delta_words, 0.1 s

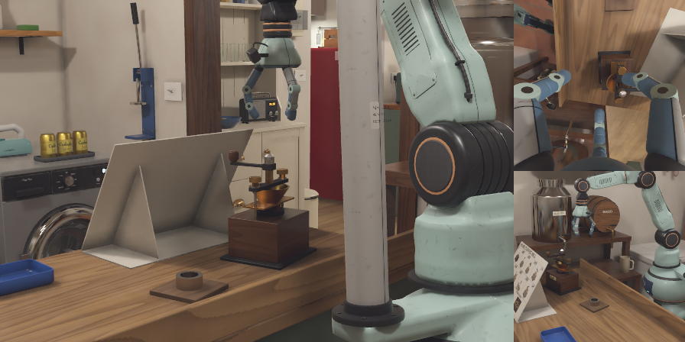R 42 121 1448, 1 100 -1, -46 1 89, 81, tips 0 -55 146, 40 23 147, -39 23 147. Base. Camera 457, 0 17 99, 100 1 0

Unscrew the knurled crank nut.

R left 6 down 19 away 49 tipaway 1 cw 24 close 19t500508500i490494500m510494500 B500500500
